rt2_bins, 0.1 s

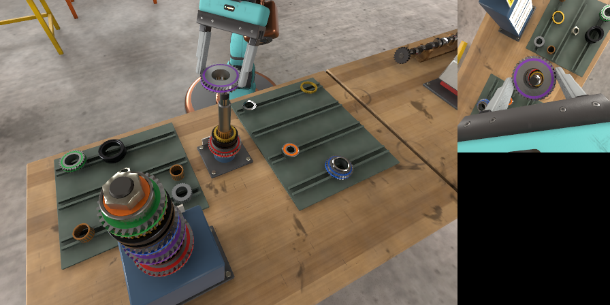R 648 -299 267, 33 -34 -88, -71 -70 1, 76. Camera 1014 -424 559, -54 21 -82, 34 94 1

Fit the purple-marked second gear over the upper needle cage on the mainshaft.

0 128 128 128 128 128 128 96
